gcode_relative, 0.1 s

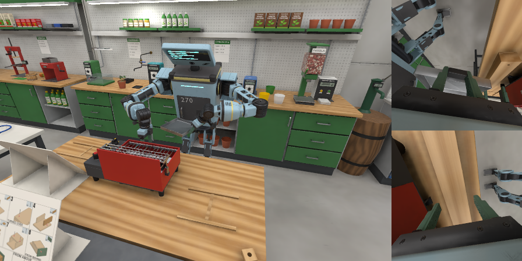R 495 -197 939, 0 0 -100, -100 -1 0, 78. L 335 69 996, -19 -54 -82, 94 -33 0, 39. Base. Camera 1474 423 1615, -85 -25 -46, -28 96 0

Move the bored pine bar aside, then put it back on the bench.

T1 G91 G1 X0.0 Y0.0 Z-2.0
T2 G91 G1 X0.0 Y0.0 Z0.0 A0.0 B0.0 C0.0 S25.9
